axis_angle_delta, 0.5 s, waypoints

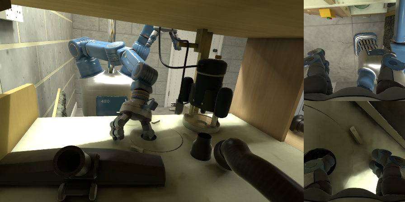R 736 23 31, 58 -25 -77, 15 -90 41, 70, tips 0 -47 115, 15 45 117, -15 45 117. L 395 210 303, 0 0 -100, 0 -100 0, 115, tips 0 72 116, 15 -71 117, -15 -71 117. Camera 1201 -71 306, -91 28 -31, 27 96 9

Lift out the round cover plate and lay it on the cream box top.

right position: 0.1 -0.1 0.7; rotation: 0.83 0.47 0.31 0.2; gripper: 3.4; thumb: 0.0 2.1 -0.4; index: 0.0 -1.6 -0.2; middle: 0.0 -1.6 -0.2
left position: 0.0 0.0 0.0
